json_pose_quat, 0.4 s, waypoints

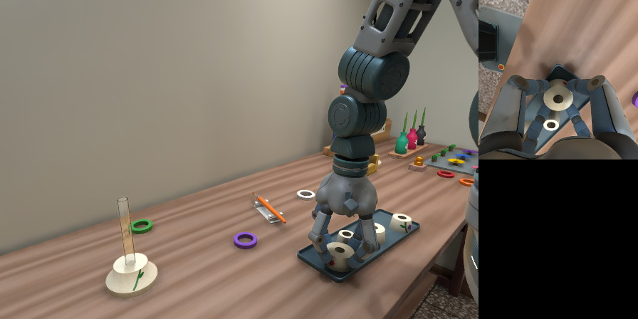R 361 4 35, 0 0 -100, 87 -50 0, 50, tips 0 -35 157, 35 0 158, 0 35 158, -34 0 158. Base. Camera 260 538 379, 50 -81 -30, -85 -53 0
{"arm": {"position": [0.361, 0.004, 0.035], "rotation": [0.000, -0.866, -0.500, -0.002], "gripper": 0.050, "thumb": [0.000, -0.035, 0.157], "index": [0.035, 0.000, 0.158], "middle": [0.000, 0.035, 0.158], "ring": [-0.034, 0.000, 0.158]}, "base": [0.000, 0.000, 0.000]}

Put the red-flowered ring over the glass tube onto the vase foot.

{"arm": {"position": [0.361, 0.004, 0.043], "gripper": 0.034, "thumb": [0.000, -0.022, 0.153], "index": [0.014, 0.000, 0.150], "middle": [0.000, 0.015, 0.150], "ring": [-0.015, 0.000, 0.150]}}
